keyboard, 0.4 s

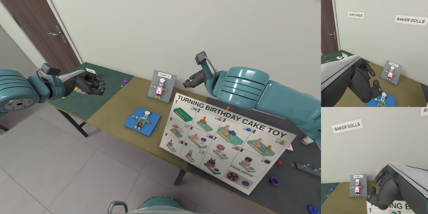R 101 256 360, -59 64 50, 64 0 77, 5, tips 17 32 106, 18 62 108, 7 43 74. L -201 274 341, 72 64 27, 34 0 -94, 5, tips 17 -32 106, 18 -62 108, 7 -43 74. Base. Head 0 48. Camera 604, 0 74 67, 100 0 0

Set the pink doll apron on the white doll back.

B -31 -44 -3.2
